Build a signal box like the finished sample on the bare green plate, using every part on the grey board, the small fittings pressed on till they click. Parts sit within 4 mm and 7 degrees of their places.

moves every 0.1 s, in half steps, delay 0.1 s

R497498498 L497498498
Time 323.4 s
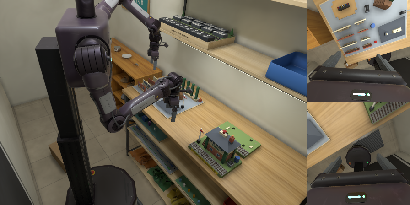C537 R530688479500600500518500402110e460657426 L506678603500600500518500402110e448561597

B500500502
B500499506
R500500497 B501497512
B502496519
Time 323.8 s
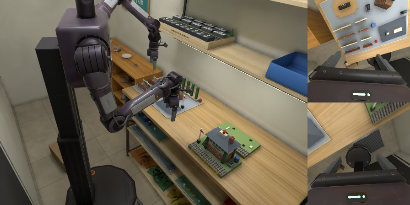C537 R530688480500600500520500402110e461657427 L504679605500600500520500402110e445561597

B502495526
B502494531
B503493537
B503492543
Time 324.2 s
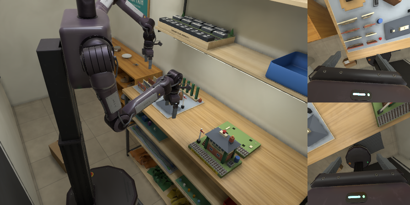C537 R531688488500600500529500404110e466657428 L493679609500600500529500404110e435561597

B503490548
B504489553
L499496496 B505489558
B505488562
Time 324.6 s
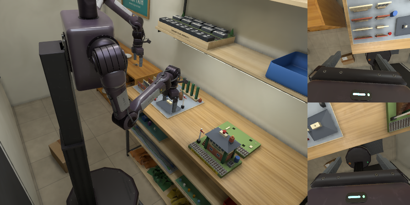C537 R528688504500600500546500411110e475657432 L469678616500600500546500411110e417561593

B505487566
B506486570
B506486573
R498498496 B506486576
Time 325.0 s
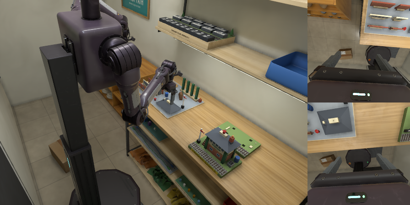C537 R523688519500600500562500422110e486657440 L443678618500600500562500422110e394561584

B506485578
B507484580
B507484581
B507484583
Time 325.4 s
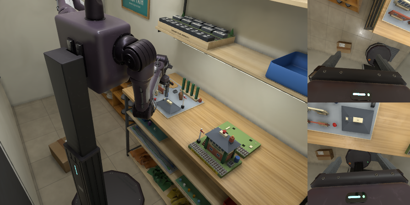C537 R512688537500600500579500439110e495657451 L411678613500600500579500439110e372561569

B507484583
B507484583
B506484583
B506484582
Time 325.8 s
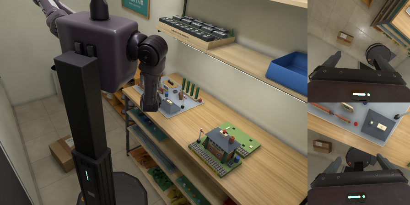C537 R495688554500600500594500465110e502657464 L375679597500600500593500465110e352561547

B507485580
B507485578
B506485577
B506486574
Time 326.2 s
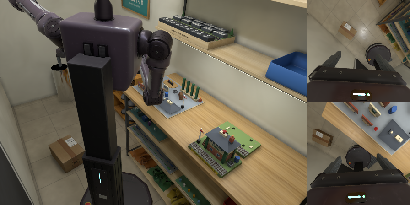C537 R477688563500600500599500488110e506657479 L350679577500600500599500488110e340561522

B506486570
B505487566
B505488563
B505489559
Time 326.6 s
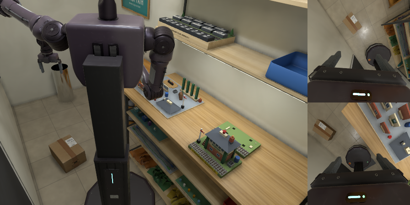C537 R462688567500600500600500506110e506657491 L335678559500600500600500506110e335561499

B504489554
B503491548
B503492543
B503493538
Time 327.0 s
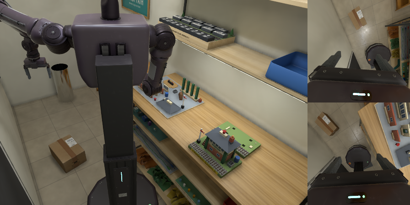C537 R449688569500600500598500521110e504657500 L325678541500600500598500521110e334561482

B502493532
B502495526
B502496520
B501497514
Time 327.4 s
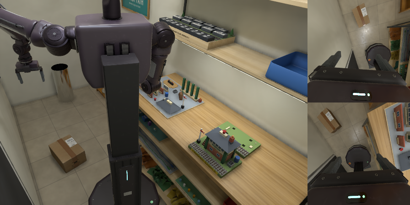C537 R442688569500600500596500529110e502657505 L321678530500600500596500529110e334561473

B500498507
hold
hold
hold
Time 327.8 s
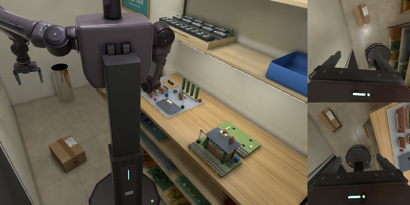C537 R441688569500600500595500531110e502657505 L321678529500600500595500530110e334561471

hold
R501502499 L503502497
R503516497e496516504 L503514497e500518506
R504530499e496532504 L503528500e500534506
R503538500e496540504 L501536499e501540504
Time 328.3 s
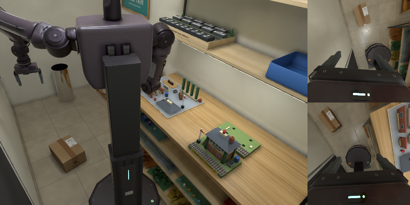C537 R441692568500600500595500530110e502661505 L321682529500600500595500530110e334565472

R501532499e496536504 L501532499e501536504
R501520499e496522504 L504518499e501522504
hold
hold
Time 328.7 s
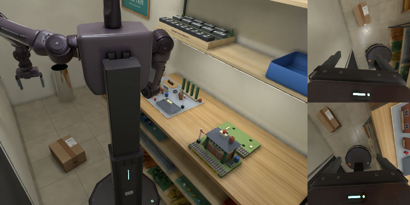C537 R441697569500600500595500530110e502666506 L321687529500600500595500530110e335570471

L503498497
hold
hold
E494500
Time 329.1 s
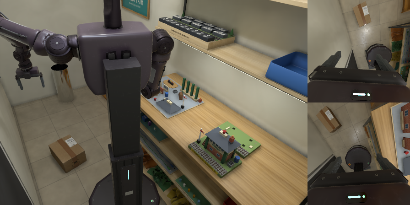C537 R441697569500600500595500531110e502666505 L321687529500600500595500530110e335570471

E476499
E448498
E417497
E389496
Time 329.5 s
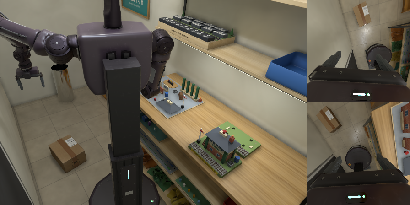C537 R441697569500600500595500531110e502666505 L321687529500600500595500530110e335570471

E366496
E350495
E342495
E343495
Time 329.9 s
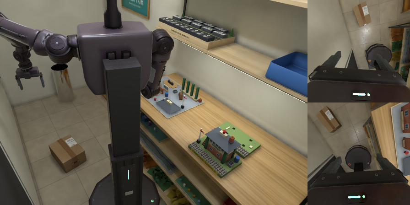C537 R441697569500600500595500531110e502666505 L321687529500600500595500530110e335570471

R504498498 E353495
E372495
E397496
E428497
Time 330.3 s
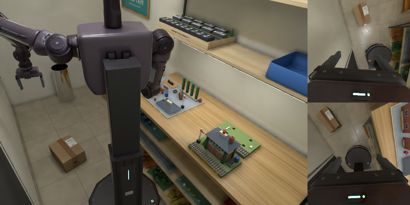C537 R441697569500600500595500531110e502666505 L321687529500600500595500530110e334570471

hold
hold
hold
hold
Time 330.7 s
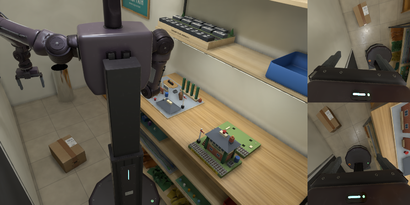C537 R441697569500600500595500531110e502666505 L321687529500600500595500530110e335570471

hold
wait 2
R517500504500506500460
R535502509500514500460
R559508517500522500460
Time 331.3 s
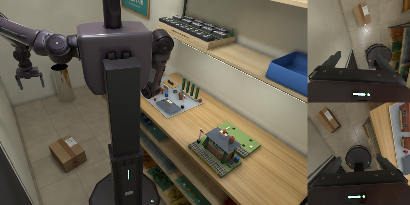C537 R446698570500600500597500524100e504666505 L321687529500600500595500530110e335570471

R578516526500528500460
R589520529500532500460
R596520534500536500460
R599522534500536500500
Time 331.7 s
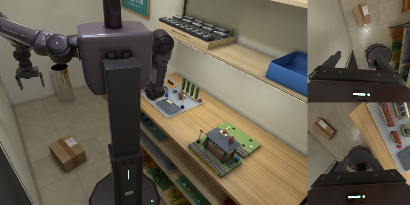C537 R463702577500600499600500502050e510667502 L321687529500600500595500530110e335570471

R598522535501536499500
R598522535501534499500
R599520537500534500500
R599522534500534500500
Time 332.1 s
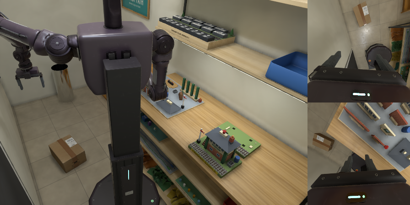C537 R487707586500600499596500472039e513667500 L321687529500600500595500530110e335570471

R598522535501534499500
R599522537501534499500
R599520537500532500500
R599520537500532500500
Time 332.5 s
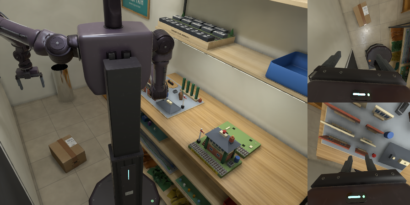C537 R509712594500600499586500448039e514667504 L321687529500600500595500530110e334570471

R599520537501534499500
R599522537501534499500
R598522535501534499500
R596520537501536499500
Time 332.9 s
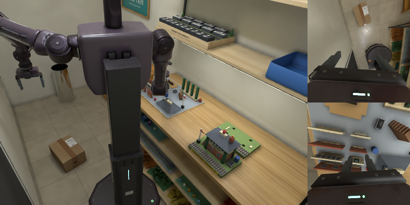C537 R528717602500600499571500430039e516665513 L321687529500600500595500530110e334570471

R593520534501534499500
R581520529500530500500
R564518523500524500500
R545514516501516499500
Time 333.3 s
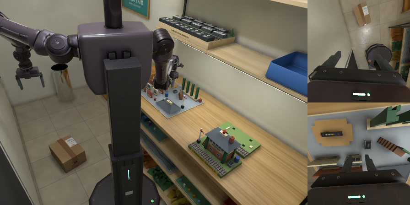C537 R545721609500600499553500415039e519661523 L321687529500600500595500530110e334570471

R527510508501510499500
R513504502
R504502499501502499500
R500500497
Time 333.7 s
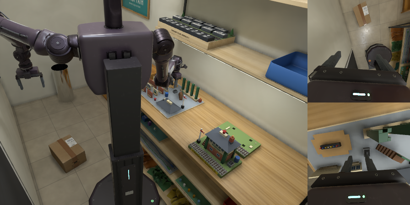C537 R549723610500600500549500413039e520660525 L321687529500600500595500530110e334570471

hold
B499500500
B492498500
B483494500
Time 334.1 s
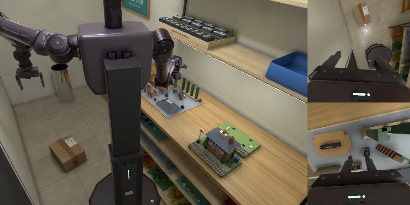C537 R549723609501600500549499413039e521660524 L321688528500600499595500530110e335570470

B479493500
B485496500
hold
hold
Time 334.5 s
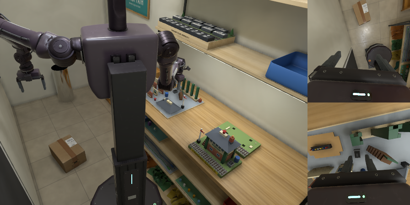C537 R554723602500600501549501413039e525660518 L327686521500600501595500530110e339570465

hold
hold
hold
R506494489501500501500
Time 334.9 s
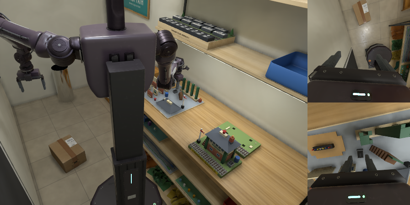C537 R552723605501600500549499413039e524660519 L324688524500600499595500530110e339570465

hold
R501500499
hold
hold
